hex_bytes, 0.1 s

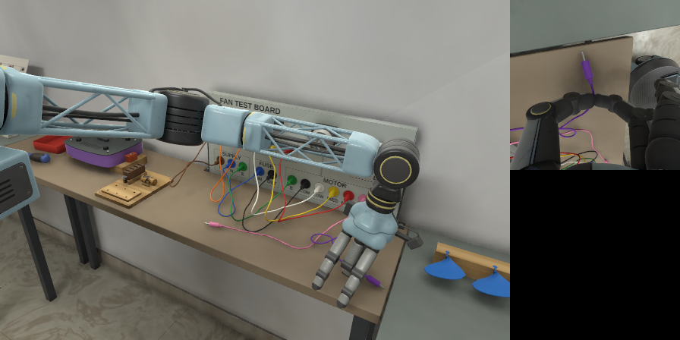R 236 571 636, -16 99 2, -65 -9 -76, 0, tips 0 -12 158, 30 107 170, 0 6 162, -30 108 169. Camera 601, 1 45 89, 100 -2 0

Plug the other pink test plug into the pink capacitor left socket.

8158568267EF808790FFF8008008008007C48218008008008007DE813
